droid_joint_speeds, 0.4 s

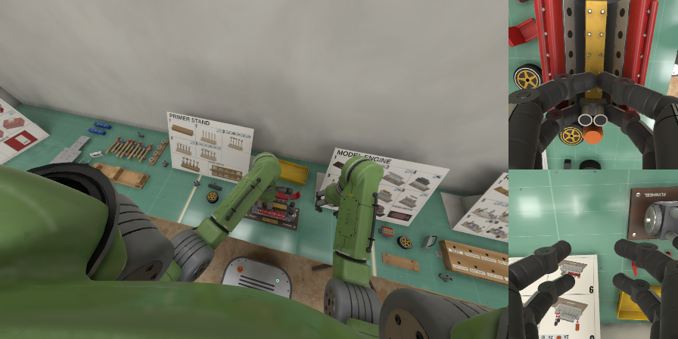R joints -2 -38 73 78 120 147 32, 399 -190 191, 0 0 -100, 0 100 0, 38, tips 18 -27 147, 18 27 146, -18 27 146, -18 -27 147. L joints -25 -38 76 62 46 -122 68, 386 38 138, 0 -8 -100, -100 -1 0, 0, tips 18 9 143, 18 -4 141, -18 -17 145, -18 17 145. Torso joints 823. Base. Camera 95 17 855, 50 13 -85, 26 -97 0

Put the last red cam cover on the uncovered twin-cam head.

[0.00, 0.00, 0.00, 0.00, 0.00, 0.00, 0.00, 0.70, 0.000, 0.000, 0.000, 0.000, 0.000, 0.000, 0.000, 0.000, 0.000, 0.000, 0.000, 0.000, 0.00, 0.02, -0.03, -0.01, -0.02, 0.03, -0.02, 0.92, 0.000, 0.004, 0.000, 0.000, -0.006, 0.002, 0.000, -0.007, 0.003, 0.000, 0.008, 0.003, -0.001, 0.000, 0.000, 0.000]
